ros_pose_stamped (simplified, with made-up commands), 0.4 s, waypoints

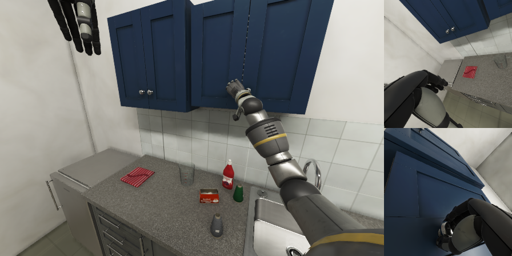R 639 -563 1505, 65 -76 0, 58 50 64, 19, tips 13 23 105, 18 57 105, 4 52 105, -10 51 102, -24 53 92. L 430 -23 1602, 0 0 -100, -100 0 0, 81, tips 13 10 103, 18 -89 104, 3 -89 105, -11 -90 102, -24 -88 86. Camera 120 -44 1538, 83 -46 -31, -48 -88 0
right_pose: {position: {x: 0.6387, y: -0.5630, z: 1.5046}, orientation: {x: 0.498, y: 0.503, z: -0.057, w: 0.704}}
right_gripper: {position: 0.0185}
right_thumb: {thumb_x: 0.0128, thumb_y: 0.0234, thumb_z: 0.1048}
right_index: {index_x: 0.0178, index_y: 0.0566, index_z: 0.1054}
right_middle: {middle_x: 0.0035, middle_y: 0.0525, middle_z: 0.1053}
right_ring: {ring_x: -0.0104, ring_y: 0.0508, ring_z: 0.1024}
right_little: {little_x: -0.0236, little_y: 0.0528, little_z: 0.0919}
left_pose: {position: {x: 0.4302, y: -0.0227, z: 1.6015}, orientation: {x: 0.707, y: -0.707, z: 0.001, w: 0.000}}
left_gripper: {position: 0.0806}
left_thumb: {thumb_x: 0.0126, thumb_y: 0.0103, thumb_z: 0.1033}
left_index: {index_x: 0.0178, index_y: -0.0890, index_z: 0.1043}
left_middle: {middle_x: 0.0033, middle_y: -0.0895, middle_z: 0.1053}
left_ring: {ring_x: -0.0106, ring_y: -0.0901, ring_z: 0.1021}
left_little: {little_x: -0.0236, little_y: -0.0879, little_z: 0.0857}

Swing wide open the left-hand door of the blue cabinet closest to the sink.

right_pose: {position: {x: 0.6402, y: -0.5650, z: 1.5038}, orientation: {x: 0.497, y: 0.503, z: -0.057, w: 0.704}}
right_gripper: {position: 0.0000}
right_thumb: {thumb_x: 0.0146, thumb_y: 0.0485, thumb_z: 0.0952}
right_index: {index_x: 0.0165, index_y: 0.0387, index_z: 0.0996}
right_middle: {middle_x: 0.0035, middle_y: 0.0475, middle_z: 0.1023}
right_ring: {ring_x: -0.0104, ring_y: 0.0485, ring_z: 0.1024}
right_little: {little_x: -0.0235, little_y: 0.0504, little_z: 0.0919}
left_pose: {position: {x: 0.4311, y: -0.0233, z: 1.6013}, orientation: {x: 0.707, y: -0.707, z: 0.001, w: 0.000}}
